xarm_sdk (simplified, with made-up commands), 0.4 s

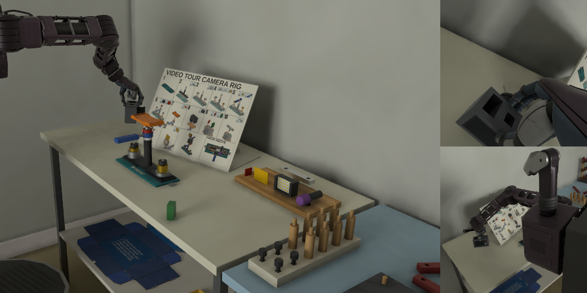R 600 -98 122, 0 0 -100, 69 -72 0, 38, tips 14 15 104, 20 67 105, 5 66 105, -8 34 48, -18 34 43. Base. Camera -707 -1486 636, 76 55 -34, 60 -80 3
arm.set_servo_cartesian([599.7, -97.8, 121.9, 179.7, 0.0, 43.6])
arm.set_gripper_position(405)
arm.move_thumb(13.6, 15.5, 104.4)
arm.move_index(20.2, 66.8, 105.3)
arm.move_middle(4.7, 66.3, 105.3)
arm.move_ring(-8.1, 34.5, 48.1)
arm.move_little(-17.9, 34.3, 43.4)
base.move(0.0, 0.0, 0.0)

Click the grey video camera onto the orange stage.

arm.set_servo_cartesian([565.6, -108.8, 175.8, 180.1, 0.2, 61.5])
arm.set_gripper_position(248)
arm.move_thumb(15.9, 46.6, 93.8)
arm.move_index(19.1, 52.4, 103.1)
arm.move_middle(4.9, 47.4, 99.1)
arm.move_ring(-8.2, 35.0, 47.6)
arm.move_little(-17.9, 35.2, 42.5)
